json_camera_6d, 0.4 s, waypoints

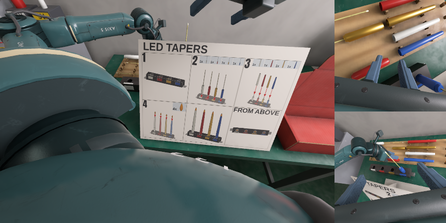R 114 -223 315, -40 -11 91, 92 -9 39, 110. L 4 -207 613, 41 38 83, 72 42 -55, 34. Base. Head 46 52. Camera 429, 0 -62 -78
{"right": {"position": [0.114, -0.223, 0.315], "rotation": [-0.038, -0.990, -0.136, 0.916, -0.089, 0.392], "gripper": 0.110}, "left": {"position": [0.004, -0.207, 0.613], "rotation": [0.556, -0.824, 0.106, 0.724, 0.417, -0.550], "gripper": 0.034}, "base": [0.000, 0.000, 0.000], "head": [0.801, 0.900]}

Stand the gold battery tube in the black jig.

{"right": {"position": [0.114, -0.223, 0.315], "rotation": [-0.038, -0.990, -0.136, 0.916, -0.089, 0.392], "gripper": 0.110}, "left": {"position": [-0.005, -0.222, 0.628], "rotation": [0.183, -0.895, 0.407, 0.953, 0.059, -0.298], "gripper": 0.034}, "base": [0.000, 0.000, 0.000], "head": [0.800, 0.900]}
